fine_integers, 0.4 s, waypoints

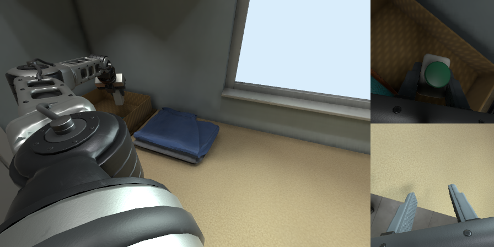R 445 -118 203, 43 18 -89, 89 -26 38, 50. L 145 874 127, 21 53 -82, 93 -37 0, 34. Base. Head 62 36. Camera 81 77 481, 38 71 -59, 88 -47 0
44510,-11822,20329,22927,18283,6930,5039,14473,87441,12704,-22460,-15251,-7065,3381,0,0,0,10810,6273

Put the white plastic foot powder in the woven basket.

44516,-11822,20325,22925,18282,6929,5039,14504,87481,8220,-22471,-15251,-7072,3096,1,-5,-2,10784,6278
